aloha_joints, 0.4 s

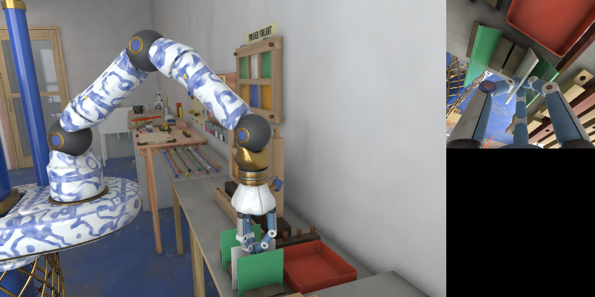R joints 31 46 -17 86 17 52 36, 452 -356 906, 0 2 -100, 0 -100 -2, 0, tips 0 -10 146, 5 4 145, -5 4 146. Torso joints 565. Base. Camera 231 -914 1263, 27 94 -22, 96 -29 -4
[0.541, 0.803, -0.304, 1.494, 0.291, 0.904, 0.626, 0.00, 0.000, -0.010, 0.146, 0.005, 0.004, 0.145, -0.005, 0.004, 0.146, 0.565, 0.000, 0.000, 0.000]

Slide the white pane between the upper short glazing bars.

[0.516, 0.714, -0.320, 1.484, 0.259, 1.000, 0.632, 0.27, 0.000, 0.019, 0.125, -0.027, -0.016, 0.113, 0.027, -0.016, 0.113, 0.566, 0.000, 0.000, 0.000]
